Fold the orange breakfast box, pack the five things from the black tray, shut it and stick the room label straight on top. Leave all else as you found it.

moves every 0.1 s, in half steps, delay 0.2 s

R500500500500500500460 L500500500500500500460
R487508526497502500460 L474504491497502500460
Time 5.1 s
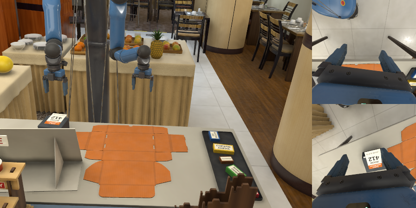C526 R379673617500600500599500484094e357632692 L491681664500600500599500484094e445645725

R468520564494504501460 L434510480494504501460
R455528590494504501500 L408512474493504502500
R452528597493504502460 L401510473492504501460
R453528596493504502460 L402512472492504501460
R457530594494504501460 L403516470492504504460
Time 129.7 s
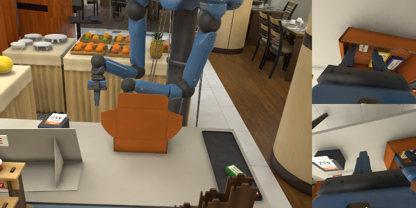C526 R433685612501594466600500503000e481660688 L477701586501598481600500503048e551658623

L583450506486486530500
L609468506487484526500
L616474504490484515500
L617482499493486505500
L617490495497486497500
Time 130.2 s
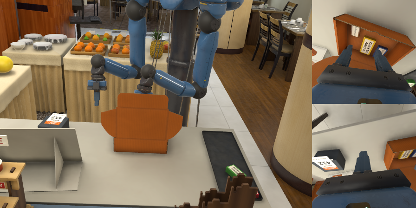C526 R433685613501594466600500503000e481660688 L498684587485595472597519513065e574660632

L618494488501486493500
L619498483503486490500
L620502479504488485500
L619504473504488485500
L617506466507488488500
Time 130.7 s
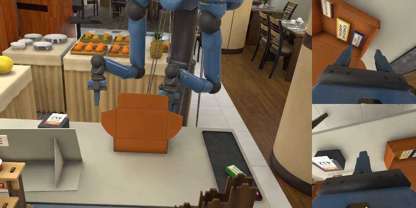C526 R433685612501594466600499503000e481660688 L527682583493595471596515524065e589658643

L614510458510488488500
L609512452509488489500
L604516445509490492500
L600518440509490495500
L598518433508490496500
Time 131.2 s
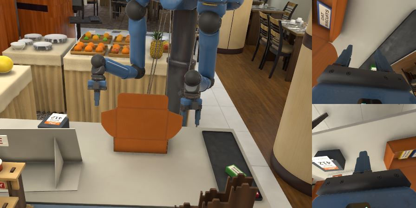C526 R433685613501594466600500503000e481660688 L560686570505598480594503535065e578657654

L593520426507490498500
L589520423505492497500
L581522419503492497500
L578522414501492498500
L573522410498492499500
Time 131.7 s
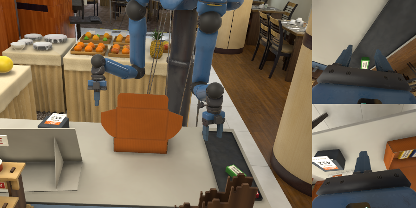C526 R433685612501594466600500503000e481660688 L582691552507599486591499542065e570660637

L568522406497492497500
L567524402494492498500
L560522407494494498500
L537512442
L512502479497498497500
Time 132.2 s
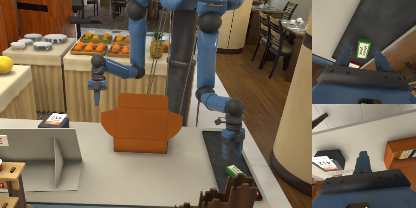C526 R433685612501594466600500503000e481660688 L602698525509598485587500549065e577658609

hold
hold
hold
hold
L501502498
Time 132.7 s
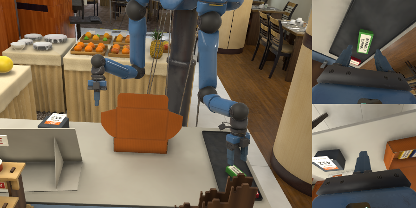C526 R433685613501594466600500503000e481660688 L603698522510598484587499549065e577657607

hold
L500500500
hold
hold
L499532502
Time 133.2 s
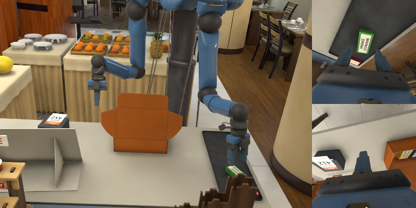C526 R433685612501594466600500503000e481660688 L604699522510598484587499549065e577657607

L499564502499500502500
L499566502
L499550502
L499532502
L500516500
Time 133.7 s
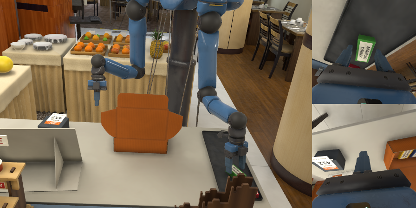C526 R433685612501594466600500503000e481660688 L603710522509598484587500549065e577658609

hold
L502500501
L502500501500500500470
L500500500
hold
hold
